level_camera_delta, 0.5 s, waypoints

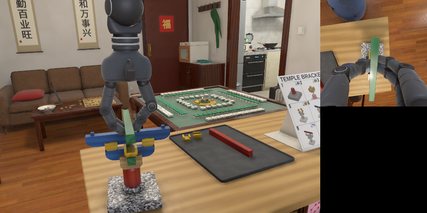R -85 197 548, -5 100 5, -98 -4 -18, 14, tips 0 -18 176, 15 18 178, -15 18 178. Base. Camera 430, -1 27 96, 100 4 0

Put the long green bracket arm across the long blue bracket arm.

R502508495514500502486t500519492i500486495m500486495 B500500500
